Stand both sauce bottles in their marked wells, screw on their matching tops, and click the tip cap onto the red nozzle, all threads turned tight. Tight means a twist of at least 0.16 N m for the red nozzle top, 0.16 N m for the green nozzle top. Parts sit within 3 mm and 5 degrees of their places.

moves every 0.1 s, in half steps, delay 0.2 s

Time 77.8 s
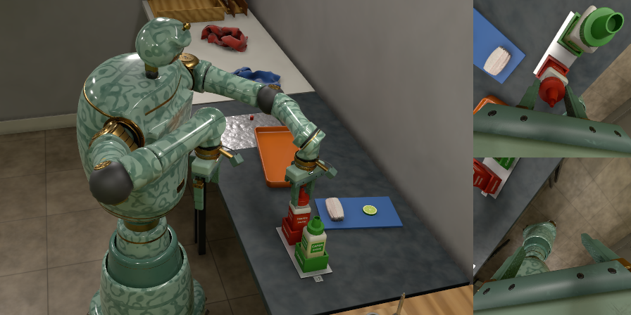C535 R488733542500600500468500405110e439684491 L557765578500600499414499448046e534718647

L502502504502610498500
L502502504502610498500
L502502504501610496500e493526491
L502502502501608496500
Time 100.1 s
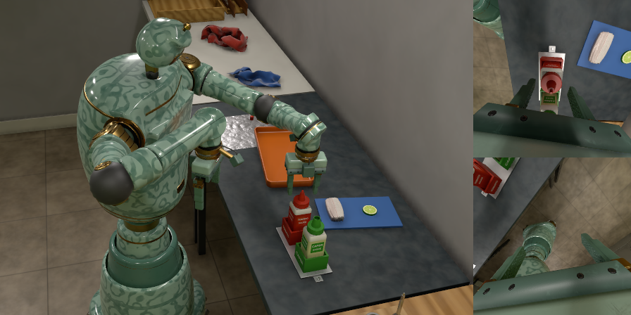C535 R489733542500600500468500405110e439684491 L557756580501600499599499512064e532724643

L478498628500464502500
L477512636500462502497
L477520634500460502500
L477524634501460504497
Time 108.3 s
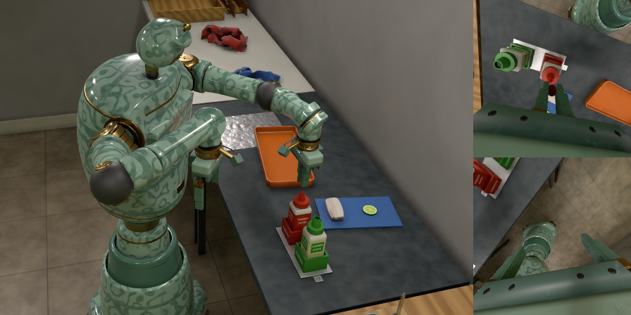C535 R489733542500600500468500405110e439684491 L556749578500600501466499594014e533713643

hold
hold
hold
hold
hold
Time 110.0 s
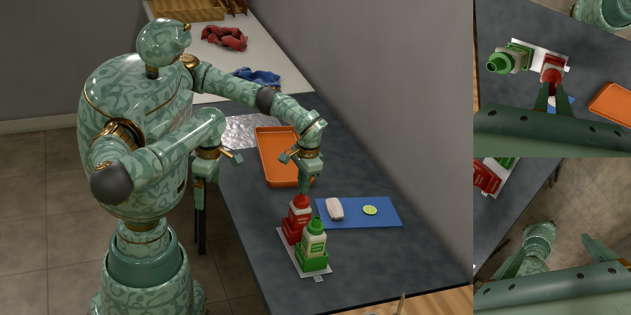C535 R489733542500600500468500405110e439684491 L557755578500600500465500594014e533717644

L500502502
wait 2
L500506502
L500512502
L500514500
L500512500
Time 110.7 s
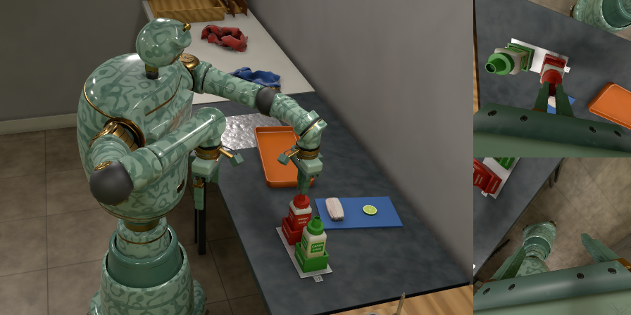C535 R489733542500600500468500405110e439684491 L557756578500600500465500594014e533718644

L500516502
L502520504
L502524504
L502528504
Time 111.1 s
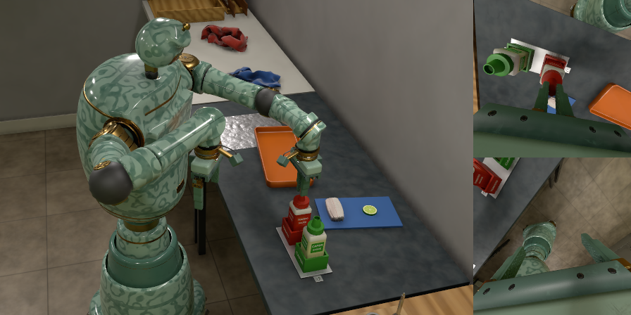C535 R488733542500600500468500405110e439684491 L556757578501600500465501594014e533719644

L502534504
L502500502
hold
hold
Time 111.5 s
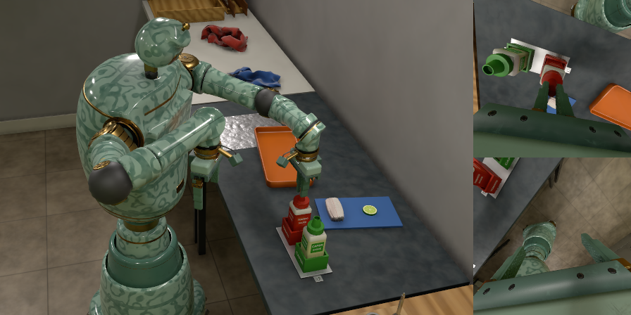C535 R488733542500600500468500405110e439684491 L556758578501600499465501594015e533720644

hold
hold
hold
L500496502
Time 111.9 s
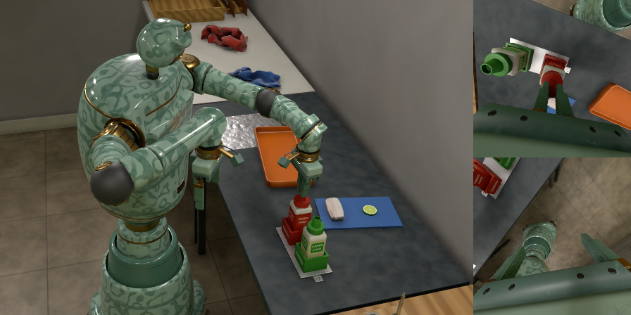C535 R489733542500600500468500405110e439684491 L557758578500600500465500594014e533719644

hold
L498494502
hold
hold
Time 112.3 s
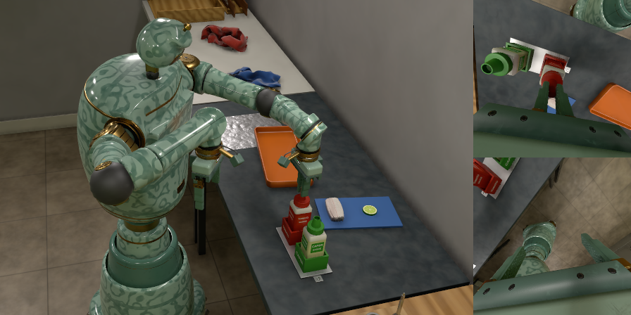C535 R489733542500600500468500405110e439684491 L557757578500600500465500594014e533719644

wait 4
L500500500
L500504500
hold
L498500502500500500520
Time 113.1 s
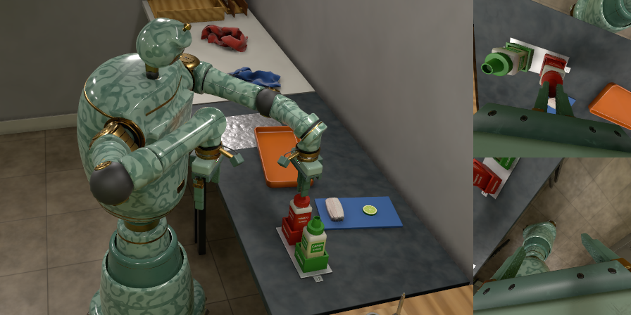C535 R489733542500600500468500405110e439684491 L557757578500600500465500594014e533719644

hold
hold
hold
hold
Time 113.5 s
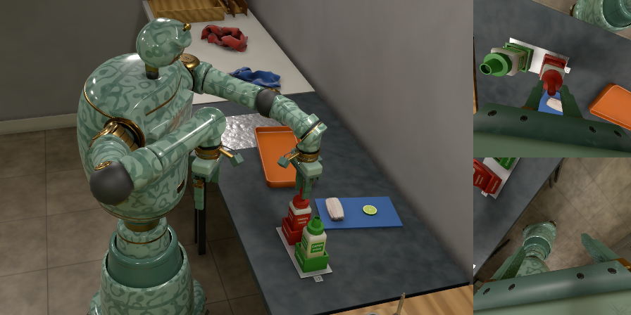C535 R489733542500600500468500405110e439684491 L557758578500600500465500594034e533719644

hold
L498476500
L502454502500500500530
L519438506
L538438511500500500534
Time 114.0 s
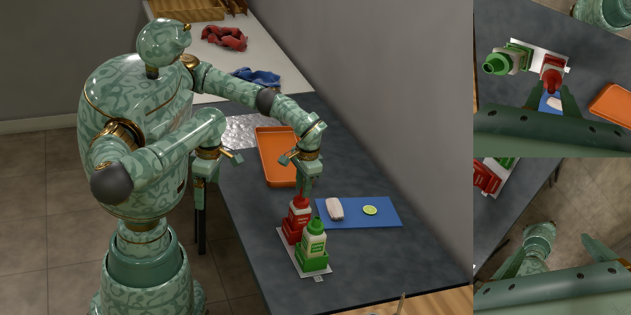C535 R489733542500600500468500405110e439684491 L557755578500600500465500594034e533718644

L548446514
L548460514
L534474510
L519484506
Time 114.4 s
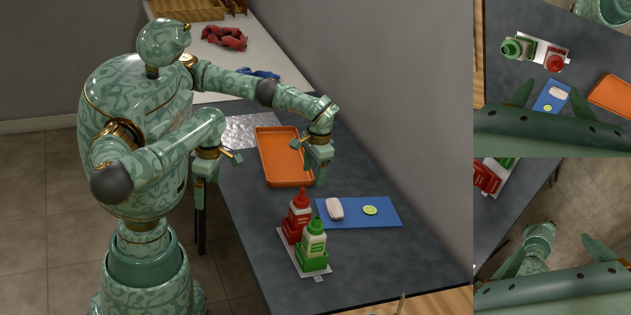C535 R489733542500600500468500405110e439684491 L565743580500600500465500594070e533709642

hold
hold
L500500502
hold
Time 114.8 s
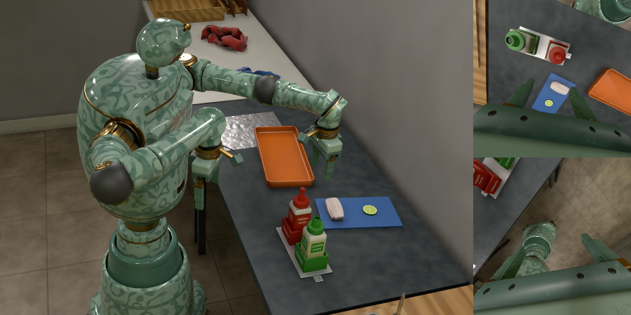C535 R489733542500600500468500405110e439684491 L569740581500600500465500594070e531705640

hold
hold
hold
hold
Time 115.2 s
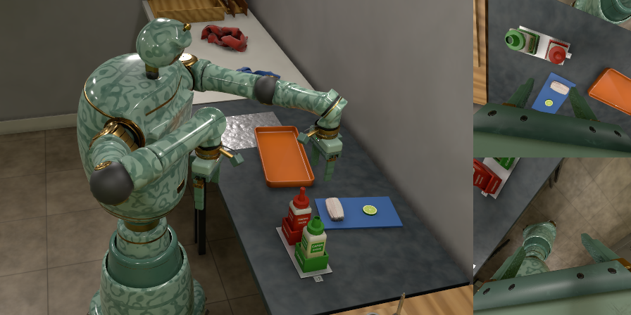C535 R489733542500600500468500405110e439684491 L569740581500600500465500594070e531705640

hold
hold
hold
hold
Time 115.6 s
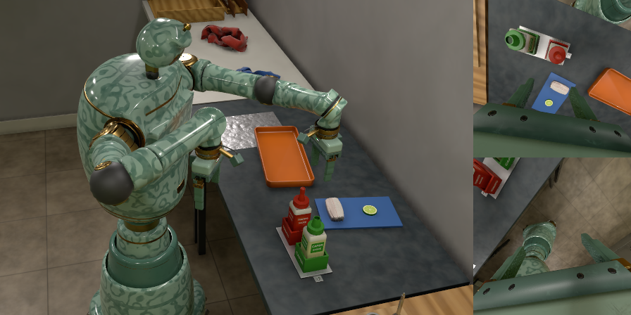C535 R489733542500600500468500405110e439684491 L569740581500600500465500594070e531705640

hold
hold
hold
hold
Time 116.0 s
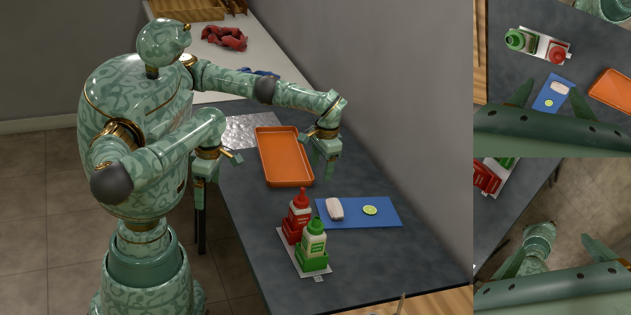C535 R489733542500600500468500405110e439684491 L569740581500600500465500594070e531705640

done
